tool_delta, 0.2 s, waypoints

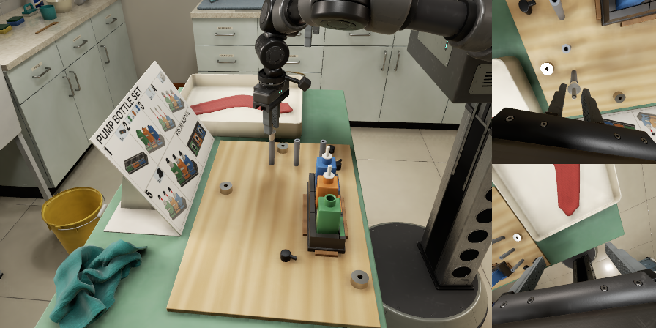R 190 394 1203, 0 100 0, 34 0 94, 110. L 48 532 899, 0 100 0, -53 0 -85, 28. Camera 668, -2 59 81, 100 4 0

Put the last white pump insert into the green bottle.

R500499500 L500500500500500500472
